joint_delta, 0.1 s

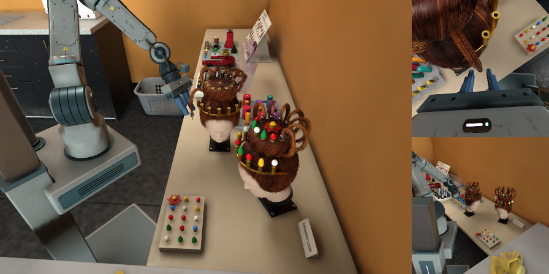R joints 122 -35 102 139 19 21 51, 393 -154 155, 7 -50 -87, -99 -15 0, 28. Torso joints 518. Base. Camera -176 -779 674, 57 55 -61, 68 -74 -2

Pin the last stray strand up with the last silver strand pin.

R535506524500505480488500 B500500500
